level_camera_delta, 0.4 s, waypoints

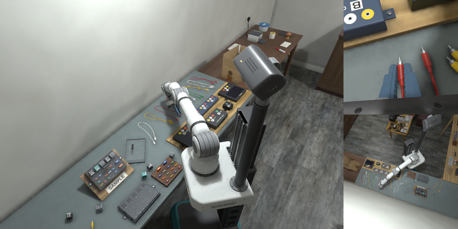R 12 1250 1359, 41 77 -49, -76 0 -65, 9. Base. Camera 1279, -3 68 73, 100 4 0

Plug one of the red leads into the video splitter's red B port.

R481419514521497507491 B500500500
